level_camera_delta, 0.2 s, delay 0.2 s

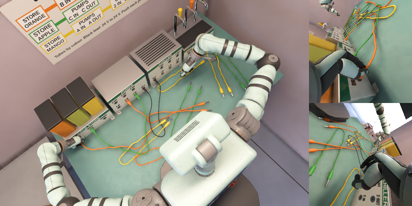R 71 955 567, -9 99 9, -77 -1 -64, 13, tips 15 22 91, 14 57 92, 5 37 62. L -509 1052 230, -9 99 13, -78 1 -63, 3, tips 18 -31 104, 18 -44 106, 8 -47 105. Base. Camera 1104, -10 92 39, 99 10 0

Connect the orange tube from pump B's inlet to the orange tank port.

R499501501500500500501t500500500i500501500m500500500 L494501507500500500497t502461474i497529481m496514492 B500500500
